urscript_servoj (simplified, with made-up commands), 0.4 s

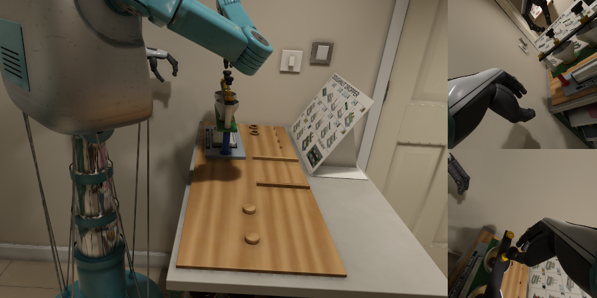R joints 60 27 -55 102 46 -81 30, 508 -72 298, 0 0 -100, 87 50 0, 14, tips 15 33 125, 21 61 125, 4 62 125. L joints 4 43 -25 126 20 -44 23, 438 181 213, 38 -17 -91, -82 39 -42, 39, tips 15 -20 125, 21 -73 126, 4 -74 125. Torso joints 489. Base. Camera -442 -932 532, 68 61 -41, 69 -72 7
right: servoj([1.0498, 0.4644, -0.9651, 1.7799, 0.8014, -1.4081, 0.5163])
right: rq_move(219)
right: set_thumb([0.015, 0.033, 0.125])
right: set_index([0.021, 0.061, 0.125])
right: set_middle([0.004, 0.062, 0.125])
left: servoj([0.0731, 0.7564, -0.4306, 2.1981, 0.3497, -0.7763, 0.4071])
left: rq_move(152)
left: set_thumb([0.015, -0.020, 0.125])
left: set_index([0.021, -0.073, 0.126])
left: set_middle([0.004, -0.074, 0.125])
set_torso([0.489])
set_base([0.000, 0.000, 0.0000])

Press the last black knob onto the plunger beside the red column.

right: servoj([1.0504, 0.5946, -0.8881, 1.8078, 0.9192, -1.3988, 0.4058])
right: rq_move(80)
right: set_thumb([0.015, 0.005, 0.125])
right: set_index([0.021, 0.088, 0.126])
right: set_middle([0.004, 0.088, 0.126])
left: servoj([0.0735, 0.7557, -0.4310, 2.1985, 0.3490, -0.7772, 0.4072])
left: rq_move(151)
left: set_index([0.021, -0.074, 0.125])
set_base([0.000, 0.000, 0.0001])
